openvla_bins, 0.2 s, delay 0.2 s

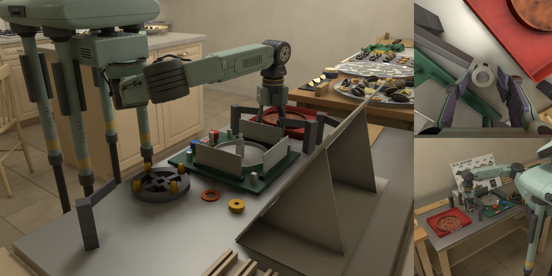R 200 -23 1051, 1 92 40, 99 -7 13, 55. Base. Camera 445, -2 -92 -40

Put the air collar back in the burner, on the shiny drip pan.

128 129 128 128 128 128 117 128 128 128
